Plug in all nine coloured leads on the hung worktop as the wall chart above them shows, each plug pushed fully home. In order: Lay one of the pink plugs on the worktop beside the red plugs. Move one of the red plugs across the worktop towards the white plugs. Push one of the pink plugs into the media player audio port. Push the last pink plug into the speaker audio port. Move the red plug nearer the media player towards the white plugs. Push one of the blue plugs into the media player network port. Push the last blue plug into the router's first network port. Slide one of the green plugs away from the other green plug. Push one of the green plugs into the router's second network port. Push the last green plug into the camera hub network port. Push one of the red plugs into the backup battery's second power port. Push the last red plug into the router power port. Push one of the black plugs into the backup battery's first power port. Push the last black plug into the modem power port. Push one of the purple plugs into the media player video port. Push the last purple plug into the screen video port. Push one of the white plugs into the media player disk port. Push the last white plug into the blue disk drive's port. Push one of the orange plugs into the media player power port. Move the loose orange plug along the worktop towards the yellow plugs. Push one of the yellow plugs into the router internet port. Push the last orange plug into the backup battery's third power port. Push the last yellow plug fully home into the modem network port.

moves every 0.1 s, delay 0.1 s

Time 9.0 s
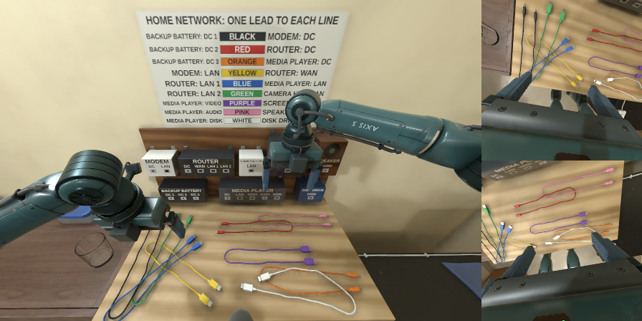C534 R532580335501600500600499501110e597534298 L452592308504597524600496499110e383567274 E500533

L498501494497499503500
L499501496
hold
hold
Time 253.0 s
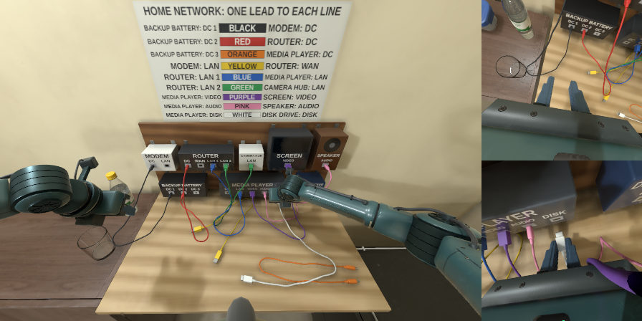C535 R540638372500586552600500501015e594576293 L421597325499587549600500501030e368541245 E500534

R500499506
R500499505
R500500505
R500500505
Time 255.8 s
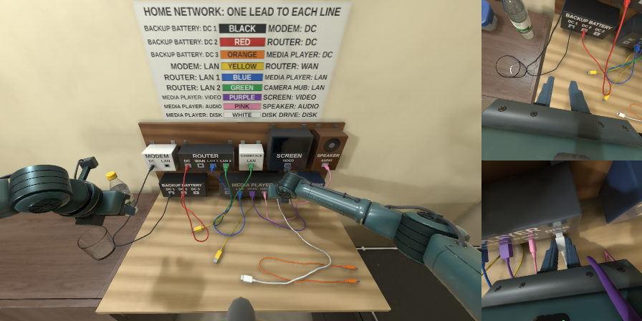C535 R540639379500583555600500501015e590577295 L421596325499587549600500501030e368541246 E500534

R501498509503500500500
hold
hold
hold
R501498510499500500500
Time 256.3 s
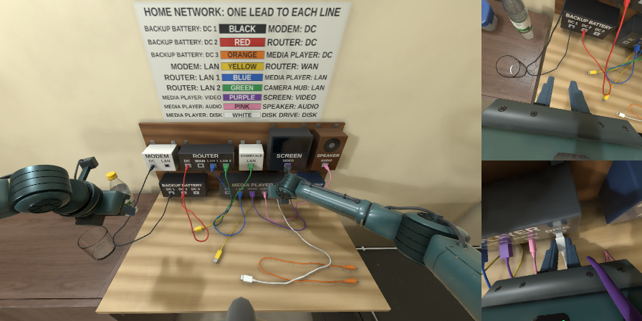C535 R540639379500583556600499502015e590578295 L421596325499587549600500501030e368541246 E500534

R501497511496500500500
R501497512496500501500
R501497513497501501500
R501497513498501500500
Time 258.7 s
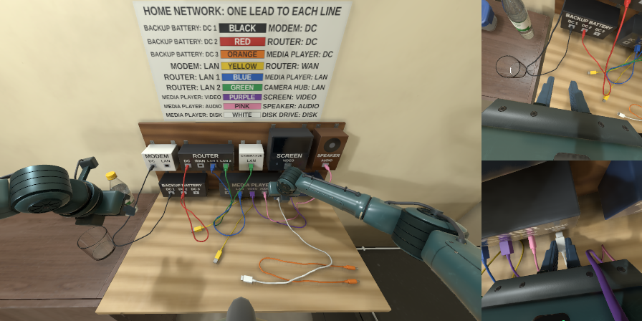C535 R540638377500589546600500501015e589576296 L421597325499587549600500501030e368541245 E500534

R500501503
R500500505
R500500506
R500500506
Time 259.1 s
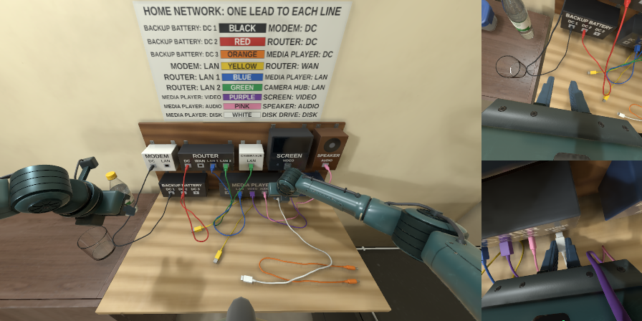C535 R540638377500588548600500501015e589576296 L421597325499587549600500501030e368541245 E500534

R500500506501500500500
R500499507
R500499509
R500499511e495495505
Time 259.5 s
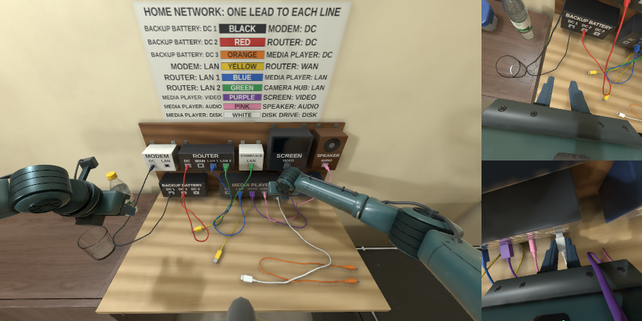C535 R540638379500588548600500501015e588576297 L421596325499587549600500501030e368541246 E500534

R500500513
R500502502500500500500
R500500502501500500500
hold
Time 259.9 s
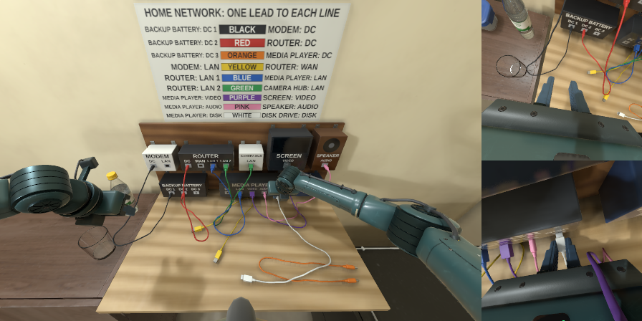C535 R540638379500588547600499502015e588575297 L421596325499587549600500501030e368541246 E500534

hold
hold
hold
R500499503502500501500
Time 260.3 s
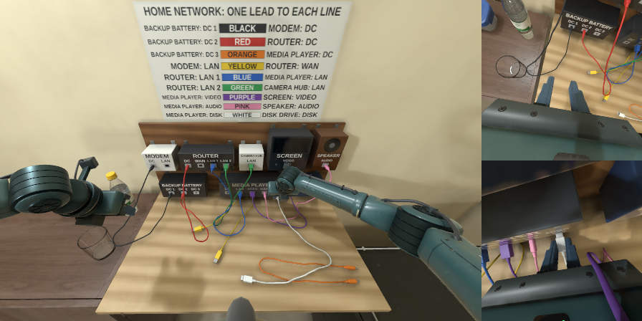C535 R540638378500588547600499501015e588575297 L421596325499587549600500501030e368541246 E500534

R501499504503500501500
R501499505504500500500
R501499506505500500500
R501499507505500500500
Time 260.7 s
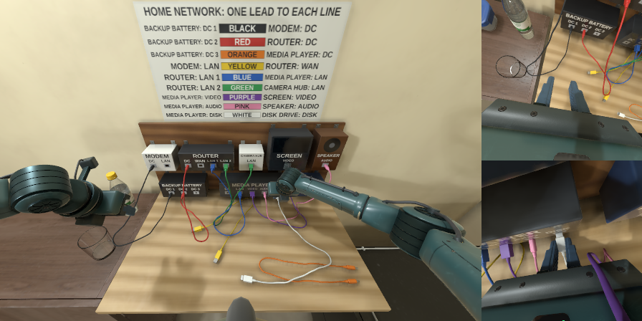C535 R540638379500587549600500502015e589576296 L421596325499587549600500501030e368541246 E500534

R501499508505500500500
R501499508504501500500
R501499509504501500500
hold
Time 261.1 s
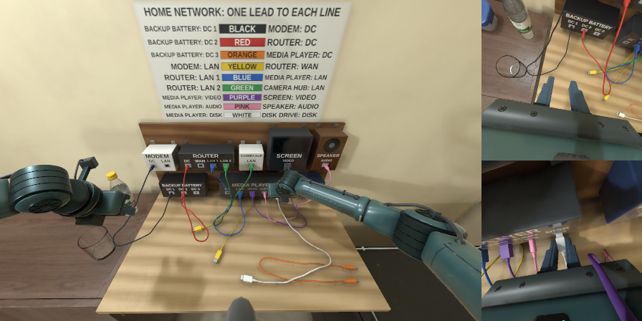C535 R540639379500585553600500501015e589577296 L421596325499587549600500501030e368541246 E500534

hold
hold
R501498510500500500500
R501498511498500500500
R501498512496500500500
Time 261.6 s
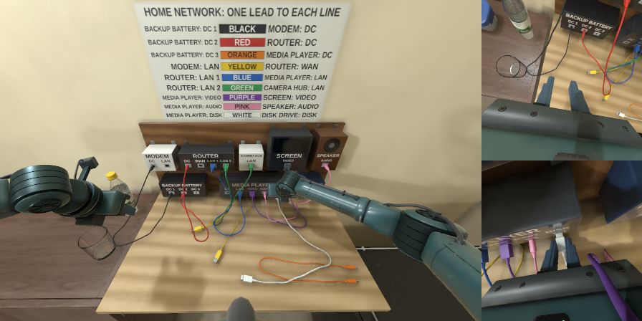C535 R540639379500585552600500502015e589577296 L421596325499587549600500501030e368541246 E500534

R501498513496500501500
R501498514497500501500
R501498514498500500500
R501498514500501500500
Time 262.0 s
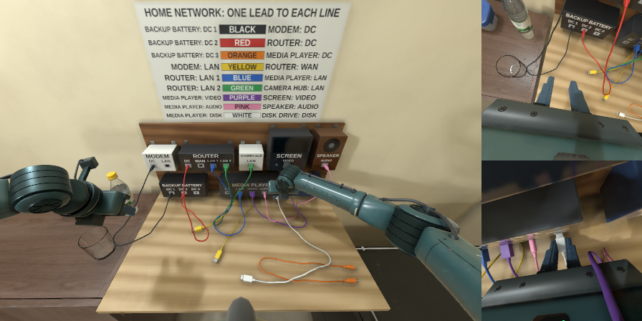C535 R540638379499590544600500502015e586575298 L421596325499587550600500501030e368541246 E500534

R501498515501501500500
hold
hold
hold
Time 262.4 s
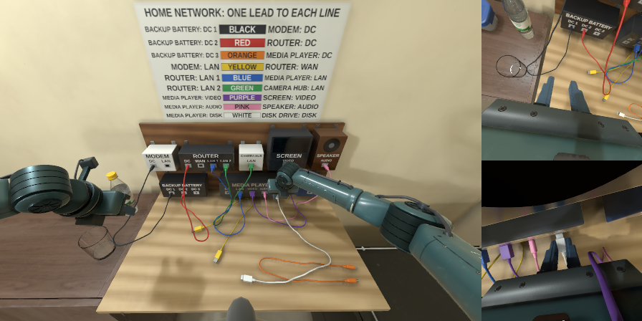C535 R540638380500592540600499501015e584574299 L421596325499587550600500501030e368541246 E500534

R501497508
R501497501
R501496491
R500496479
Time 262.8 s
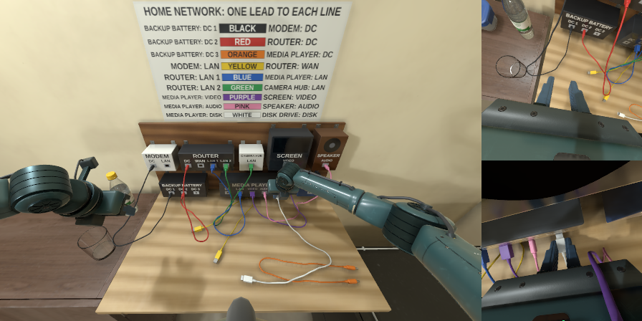C535 R540638378500591542600499501015e586575298 L421597324499587549600500501030e368541245 E500534

R498497468501498500500
R497496462502496500500
R496495459503494500500
R494496458503493500500
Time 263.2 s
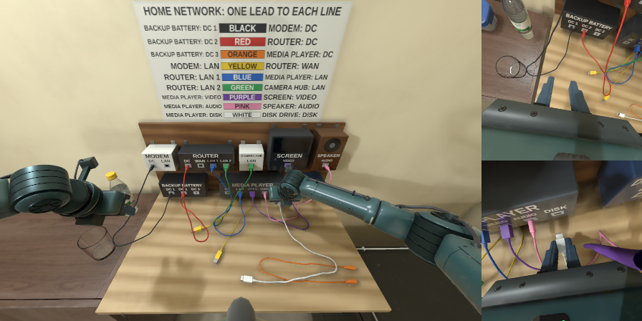C535 R539636367498589545600500504015e595576292 L421597325499587549600500501030e368541245 E500534

R493501458502491500500e522500483
R493508459502490500500e519501484
R493513461502490501500
R493515464501490501500
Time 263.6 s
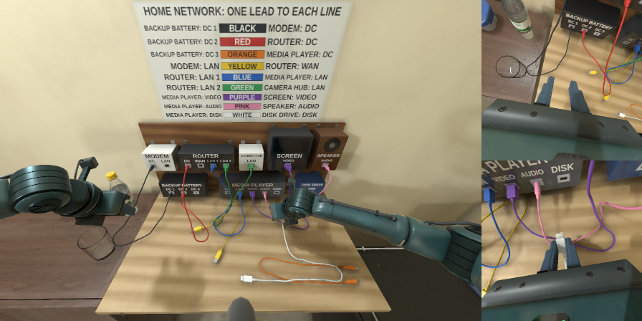C535 R537636349493587548599499516015e605576285 L421597325499587549600500501030e368541245 E500534

R495517473500493500500
R497519484500496500500
R500517492500498500500
R501512497
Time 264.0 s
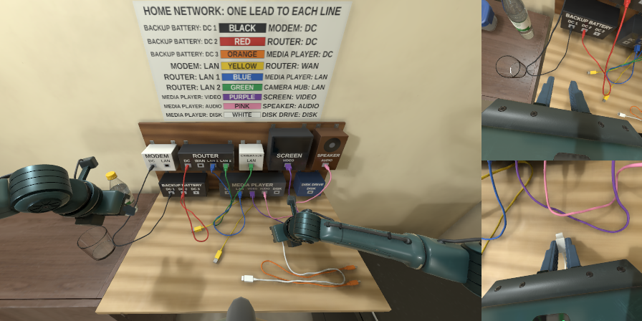C535 R535643337487587548596500526015e608580280 L421596325499587549600500501030e368541245 E500534

R501507499
hold
hold
hold
